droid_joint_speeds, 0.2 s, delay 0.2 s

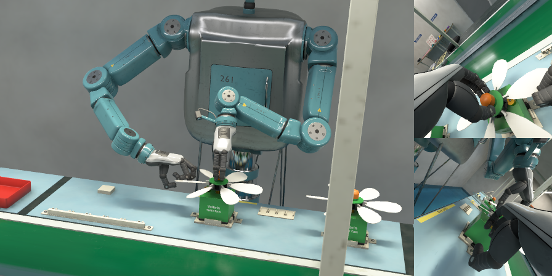R joints 35 51 -66 97 124 -44 -93, 343 -119 78, -2 44 -90, -5 90 44, 22, tips 16 21 107, 17 73 107, 7 43 74. L joints 39 7 -72 114 -3 -115 82, 371 -3 145, 0 0 -100, -97 -24 0, 27, tips 15 -26 124, 24 -68 125, 7 -68 125. Torso joints 349. Base. Camera 2046 339 810, -93 -21 -31, -24 97 5

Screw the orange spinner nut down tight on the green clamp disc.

[0.00, 0.00, 0.00, 0.01, 0.00, 0.00, 0.00, 0.77, 0.000, 0.000, 0.000, 0.000, 0.000, 0.000, 0.000, 0.000, 0.000, 0.31, 0.70, -0.13, 0.43, 0.78, 1.20, -1.08, 0.92, 0.001, -0.020, -0.006, 0.001, 0.002, -0.005, 0.000, 0.011, -0.006, -0.003, 0.000, 0.000, 0.00]
